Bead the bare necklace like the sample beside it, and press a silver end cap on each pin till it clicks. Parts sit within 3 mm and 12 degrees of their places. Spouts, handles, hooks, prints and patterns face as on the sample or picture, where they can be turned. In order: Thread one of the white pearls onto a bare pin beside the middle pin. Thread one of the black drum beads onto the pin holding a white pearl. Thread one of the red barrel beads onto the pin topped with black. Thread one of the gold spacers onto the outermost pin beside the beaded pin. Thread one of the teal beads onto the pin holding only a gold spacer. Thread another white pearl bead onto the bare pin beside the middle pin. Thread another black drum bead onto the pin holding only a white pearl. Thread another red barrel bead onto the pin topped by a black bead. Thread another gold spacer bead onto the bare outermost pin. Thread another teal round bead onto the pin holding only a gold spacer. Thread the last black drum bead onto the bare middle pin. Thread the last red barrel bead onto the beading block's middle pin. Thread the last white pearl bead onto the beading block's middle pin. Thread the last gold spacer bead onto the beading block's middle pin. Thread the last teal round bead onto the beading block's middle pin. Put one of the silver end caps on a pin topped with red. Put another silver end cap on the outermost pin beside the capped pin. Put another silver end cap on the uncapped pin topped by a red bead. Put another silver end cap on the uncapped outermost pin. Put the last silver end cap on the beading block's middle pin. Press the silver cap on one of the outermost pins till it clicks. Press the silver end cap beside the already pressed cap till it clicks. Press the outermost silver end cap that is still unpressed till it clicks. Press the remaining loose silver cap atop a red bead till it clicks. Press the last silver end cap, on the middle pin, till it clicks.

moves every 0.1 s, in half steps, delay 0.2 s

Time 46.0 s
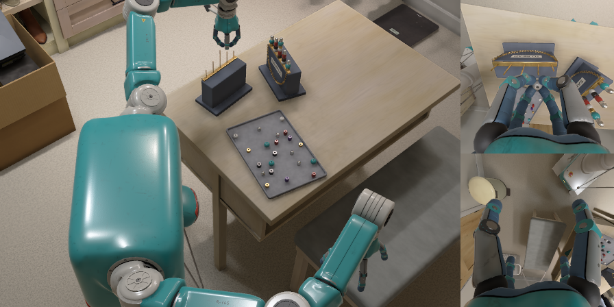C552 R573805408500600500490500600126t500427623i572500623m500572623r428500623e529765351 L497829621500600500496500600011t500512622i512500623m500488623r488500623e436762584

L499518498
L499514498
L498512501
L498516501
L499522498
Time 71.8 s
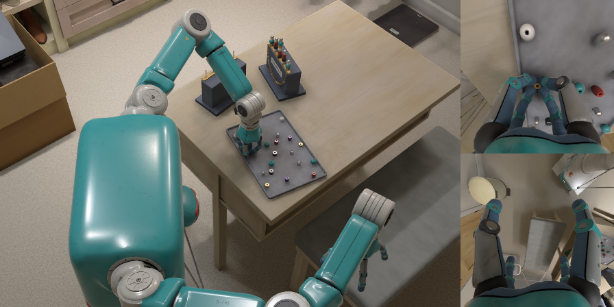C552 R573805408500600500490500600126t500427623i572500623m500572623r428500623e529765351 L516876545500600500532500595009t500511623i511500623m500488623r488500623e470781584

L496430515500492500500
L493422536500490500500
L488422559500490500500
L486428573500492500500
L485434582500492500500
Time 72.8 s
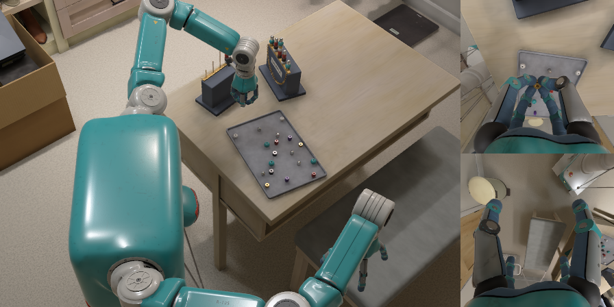C552 R573805408500600500490500600126t500427623i572500623m500572623r428500623e529765351 L511844576500600500517500599009t500511623i511500623m500488623r488500623e443765585

L483460596500490500500
L483462596500490500500
L484466598500490500500
L482470599500492500500
L484476598503492501500
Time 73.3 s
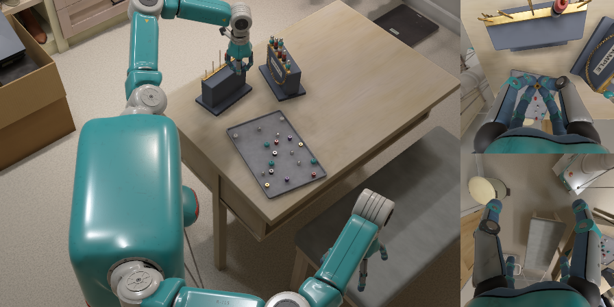C552 R573805408500600500490500600126t500427623i572500623m500572623r428500623e529765351 L507834600500600499509501600009t500511623i511500623m500488623r488500623e439763585

L484482589503490501500
L487490577500490500500
L489500556500490500500
L493508536502492499500
L496508520502494499500
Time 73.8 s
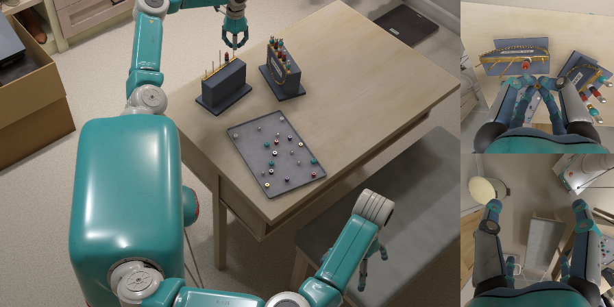C552 R573805408500600500490500600126t500427623i572500623m500572623r428500623e529765351 L503830624500600499499501600009t500511623i511500623m500489623r488500623e443765585

L499504507500494500500
L498500501
hold
L497498499
hold
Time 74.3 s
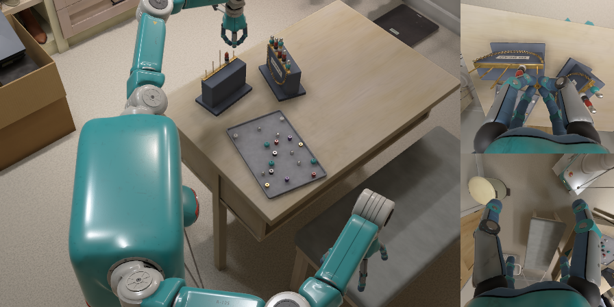C552 R573805408500600500491500600126t500427623i572500623m500572623r428500623e529765351 L503832627500600500495500600009t500511623i511500623m500489623r488500623e445766586

hold
L497514499
L497530499t500495498m499509495r509500495
L497530499
L498518501
L497512499m499509496
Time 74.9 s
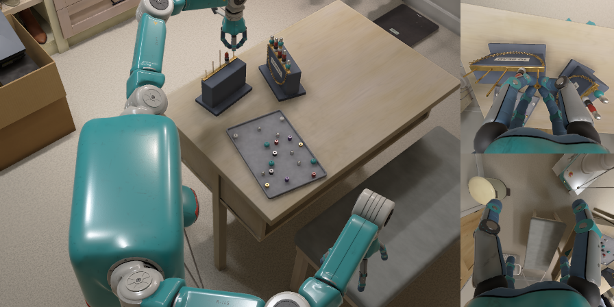C552 R573805408500600500490500600126t500427623i572500623m500572623r428500623e529765351 L502837627500600500495500600009t500511623i511500623m500489623r489500623e445767586

L500512500
L500518500
L499522498
L497526499
L497528499
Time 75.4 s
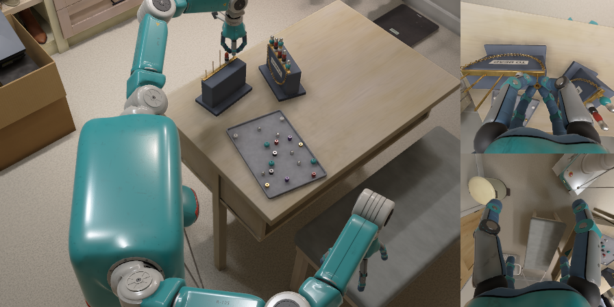C552 R573805408500600500490500600126t500427623i572500623m500572623r428500623e529765351 L502841627500600500495500600009t500511623i511500623m500489623r489500623e446768586

L500522500m499509496
L500510500m499509496
L499502498m499509496
L497498499m499509495
Li492501496m499509496
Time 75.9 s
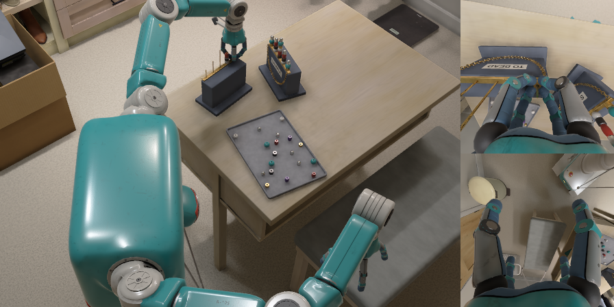C552 R573805408500600500490500600126t500427623i572500623m500572623r428500623e529765351 L502847627500600500495500600009t500511623i511500623m500489623r489500623e447770586

Li492501496m499509496
Lt500496498i494501497m499506497r507501497
Lt500499499i498500499m500502499r502500499
L500500500t500501500i501500500m500499500r499500500
Lt500502500i502500500m500498500r498500500
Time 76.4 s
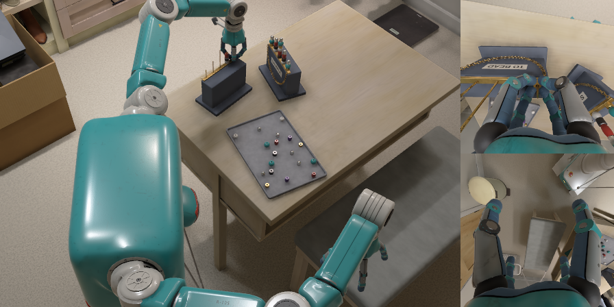C552 R573805408500600500491500600126t500427623i572500623m500572623r428500623e529765351 L502847627500600500495500600009t500511623i511500623m500489624r488500623e447770586

L497498499t500503500i503500500m500497500r497500500
L497496499t500504500i505500500m500495500r496500500
L498490501t500511500i514500500m500488500r488500500
L500478500t500511500i512500500r490500500
L500464500i508500500
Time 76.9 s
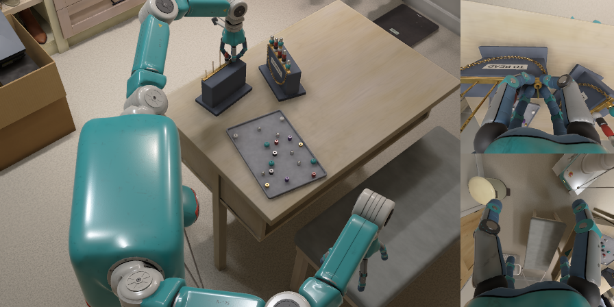C552 R573805408500600500490500600126t500427623i572500623m500572623r428500623e529765351 L502847627500600500495500600018t500516623i515500623m500484623r484500623e447770586

L498444496500504500500t500503500
L502430490500508500500
L514436458500510500500r499500500
L527454426500510500500
L534480407500510500500
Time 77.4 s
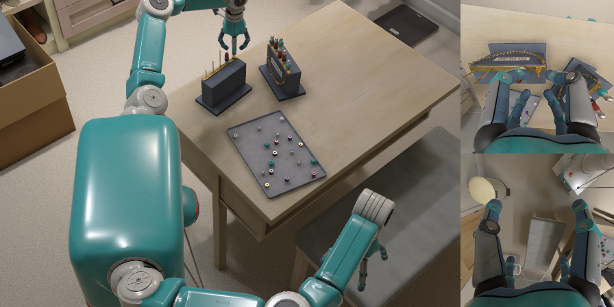C552 R573805408500600500490500600126t500427623i572500623m500572623r428500623e529765351 L503834625500600500499500600037t500525623i525500623m500475624r475500623e445767586

L537502399500510500500
L537518399500510500500
L537524399500512500500
L536532402500510500500
L537536403500510500500
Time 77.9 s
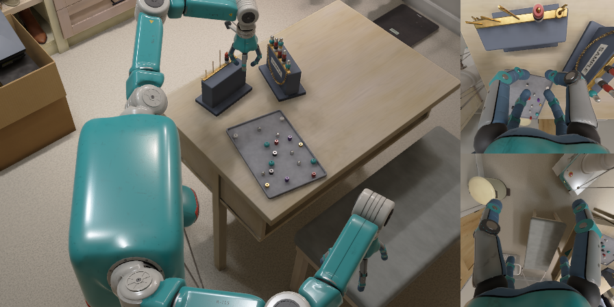C552 R573805408500600500490500600126t500427623i572500623m500572623r428500623e529765351 L513833600500600500509500600037t500525623i525500623m500475624r475500623e443765585

L535540404498510501500
L534542407497510499500e550516499
L535548409499510498500
L534550411500510500500
L531558415500512500500
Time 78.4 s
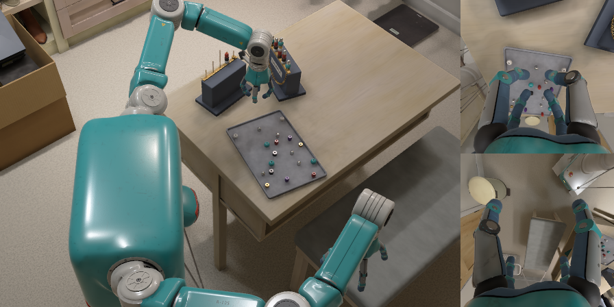C552 R573806408500600500490500600126t500427623i572500623m500572623r428500623e529765351 L523844574500600500518500598037t500525623i525500623m500475624r475500623e453769586

L530562422500510500500
L521562437500510500500
L516556453499510498500
L508542474499508498500
L502526490500506500500
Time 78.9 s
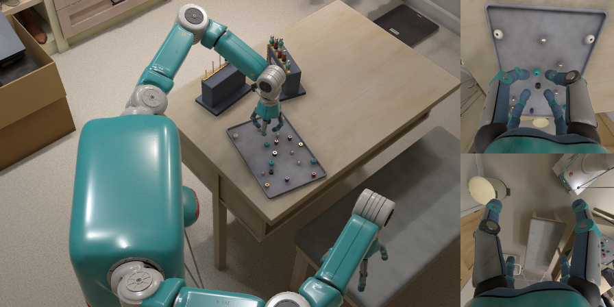C552 R574806408500600500491500600126t500427623i572500623m500572623r428500623e529765351 L531861554499600500528500596037t500525623i525500623m500475624r475500623e470778583

L499510498
hold
L498498501
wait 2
L498522501t500495500i496500500m500505500r504500500
L498546501t500494500i495500500m500506500r505500500
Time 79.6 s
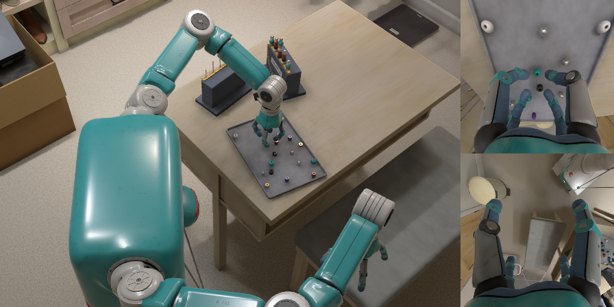C552 R573805408500600500491500600126t500427623i572500623m500572623r428500623e529765351 L532866551500600500531500595037t500525623i525500623m500475624r475500623e474782582

L496548500t500494500i495500500m500506500r505500500
L497534499t500494500i495500500m500506500r505500500
L498516501t500494500i495500500m500506500r505500500
L500506500t500494500i495500500m500506500r505500500
Lt500494500i494500500m500507500r505500500
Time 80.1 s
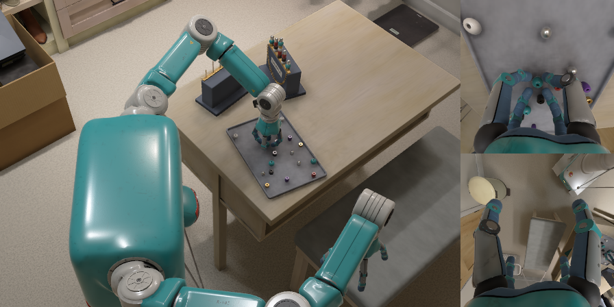C552 R574806408500600500490500600126t500427623i572500623m500572623r428500623e529765351 L531876552500600500531500595024t500518623i520500623m500481624r480500623e476787581

Lt500499500i494500500m500502499r506500500
Lt500500499i494500500r506500500
Lt500495498i496500498m500507497r504500498
Lt500491496i492500495m500512495r508500495
L497496499t500488495i487500492m500517492r513500492
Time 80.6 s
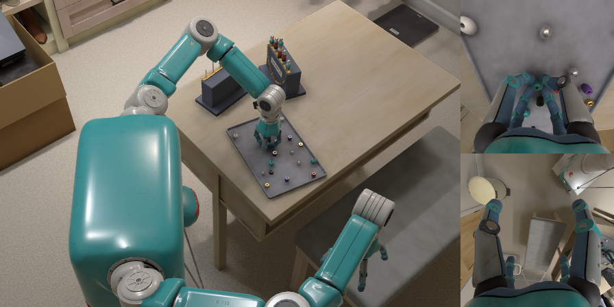C552 R573805408500600500490500600126t500427623i572500623m500572623r428500623e529765351 L532877552500600500531500595016t500514624i514500624m500485624r485500624e476787581

L497482499t500489494i486500492m500517491r514500492
L498464501m500517492
L495442509500496500500i487500493r513500493
L491426519500492500500
L482418542499490498500
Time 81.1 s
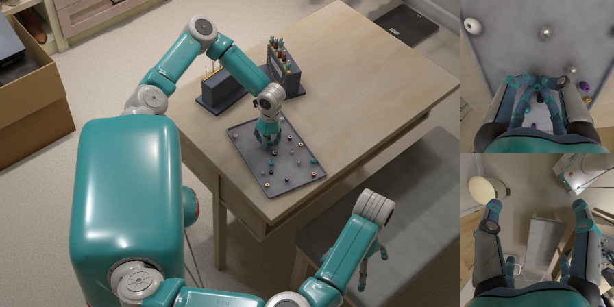C552 R573805408500600500490500600126t500427623i572500623m500572623r428500623e529765351 L531874552500600500531500595013t500512623i513500623m500486624r486500623e475786582

L472418564500490500500
L467426580500490500500
L466436587500490500500
L464444592500490500500
L463448595500490500500
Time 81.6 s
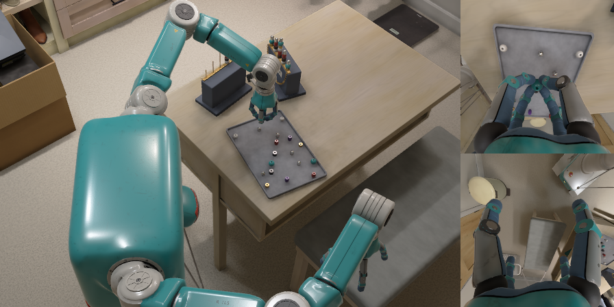C552 R573805408500600500490500600126t500427623i572500623m500572623r428500623e529765351 L526852567500600500522500598013t500512623i513500623m500486624r486500623e458772586

L462452597500490500500
L461456600500488500500
L461458600500488500500
L463462599500490500500
L461466600501490502500
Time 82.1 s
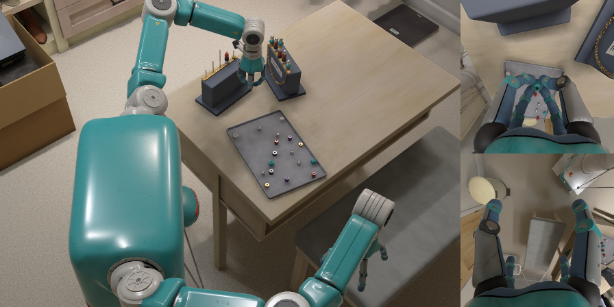C552 R573805408500600500490500600126t500427623i572500623m500572623r428500623e529765351 L515839593500600500512500599013t500512623i513500623m500486624r486500623e445766586

L461468600500490500500
L465474591500490500500
L468482579502490499500
L476490558502490499500
L484496541500490500500
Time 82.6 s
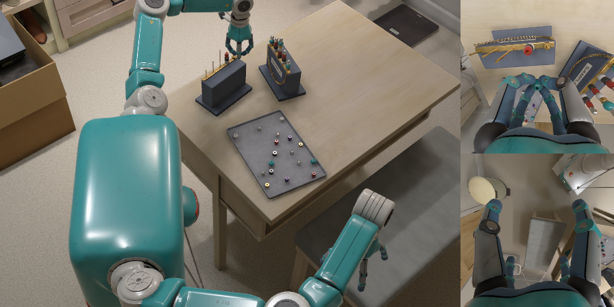C552 R573805408500600500490500600126t500427623i572500623m500572623r428500623e529765351 L506831619500600499503501600013t500512623i513500623m500486624r486500623e443766585

L490500522501492502500
L495502509501494502500
hold
hold
hold
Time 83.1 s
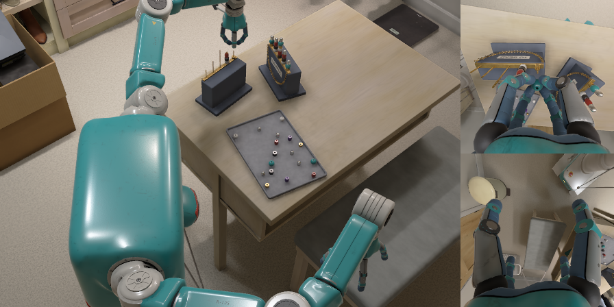C552 R573805408500600500490500600126t500427623i572500623m500572623r428500623e529765351 L503831627500600500496500600013t500512623i513500623m500486624r486500623e444767586

L498498501
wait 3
L498514501
L498530501
L498530501
L499518498
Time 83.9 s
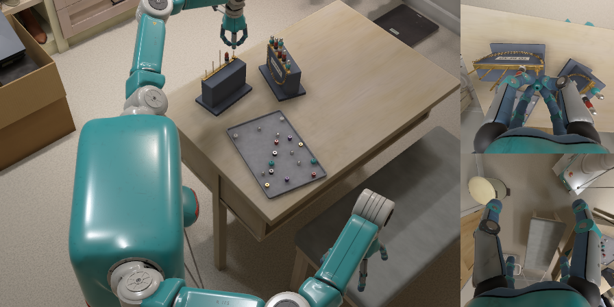C552 R573805408500600500490500600126t500427623i572500623m500572623r428500623e529765351 L502834627499600500495500600013t500512623i513500623m500486624r486500623e444767586

L499512498
L499512498
L498520501
L498526501
L498522501
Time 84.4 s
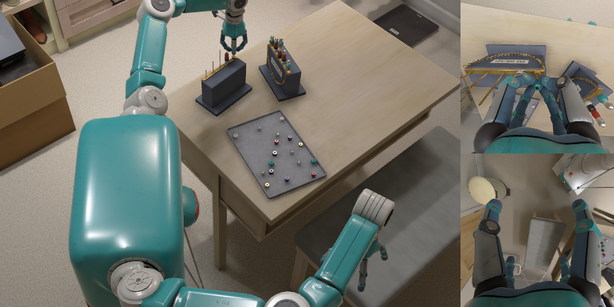C552 R573805408500600500490500600126t500427623i572500623m500572623r428500623e529765351 L502839627499600500495500600013t500512623i513500623m500486624r486500623e445768586

L499512498
L499504498
hold
L498498501499500498500
hold
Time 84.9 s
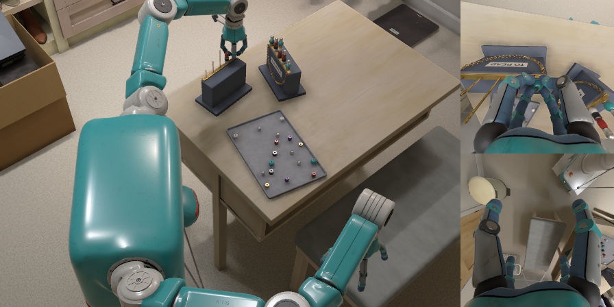C552 R573805408500600500490500600126t500427623i572500623m500572623r428500623e529765351 L502844627499600500495500600013t500512623i513500623m500486624r486500623e446770586

hold
hold
Lt500490496m500517491
hold
hold
L497500499t500491495i488500493m500515492r512500493
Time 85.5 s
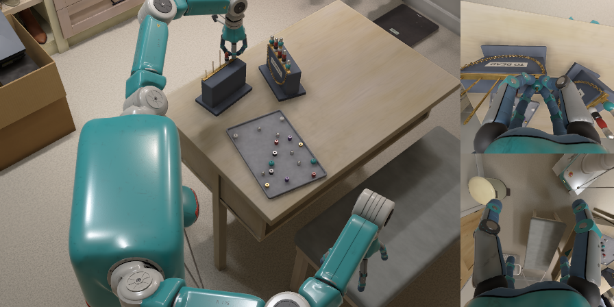C552 R573805408500600500490500600126t500427623i572500623m500572623r428500623e529765351 L502844627500600500495500600013t500513624i513500623m500486624r486500623e446770586

Lt500496498i494500497m500507497r506500497
Lt500501500i501500500m500499500r499500500
L500496500t500502500i502500500m500498500r498500500
L500480500t500503500i503500500m500497500r497500500
L501462497t500504500i504500500m500497500r497500500
L507444490500506500500t500508499i507500500m500493499r493500500
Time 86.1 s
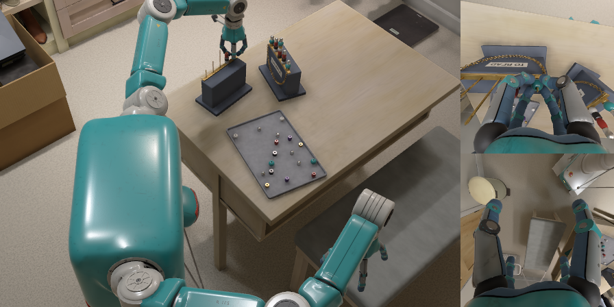C552 R573805408500600500490500600126t500427623i572500623m500572623r428500623e529765351 L502844627500600500495500600017t500514624i515500623m500484625r485500623e446770586

L519440475500510500500t500506499i505500500m500494499r495500500
L543464451500512500500m500496499
L564494428500514500500m500499500
L574516417500514500500i501500500
L572528418500512500500
